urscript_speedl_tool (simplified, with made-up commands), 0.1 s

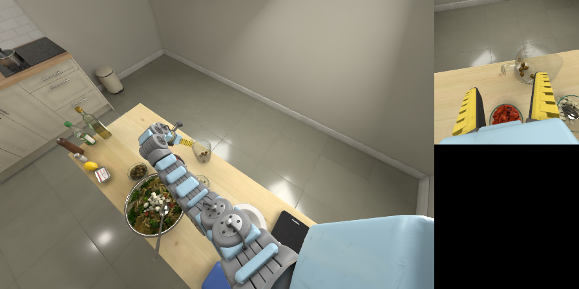R -194 775 486, 36 86 36, 83 -11 -55, 92. Base. Camera 969, 0 86 51, 100 0 0

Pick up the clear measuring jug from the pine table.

speedl(in_tool([-0.005, 0.007, 0.040, -0.02, -0.01, 0.04]), a=5)
rq_move(0)
set_base([0.000, 0.000, 0.00])
